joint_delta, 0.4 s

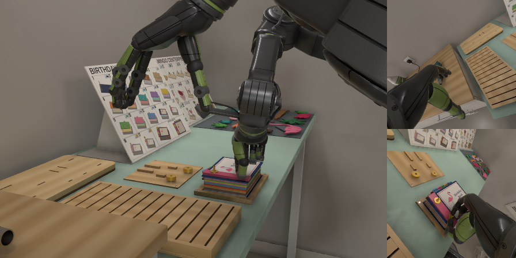R joints 107 9 -117 107 -87 98 -12, 398 -83 22, -1 0 -100, 25 -97 -1, 5, tips 18 32 106, 18 60 108, 6 45 64, -10 42 58, -22 41 52. L joints 113 60 -83 116 82 -88 56, 457 240 240, 0 0 -100, -100 0 0, 96, tips 15 12 123, 21 -106 124, 4 -106 125, -13 -107 122, -28 -104 102. Torso joints 334. Base. Camera 261 763 331, 27 -93 -23, -96 -29 2

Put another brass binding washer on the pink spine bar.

R500500500500500500500504t500496501i500503500m500500500r500499500l500500500 B500500500
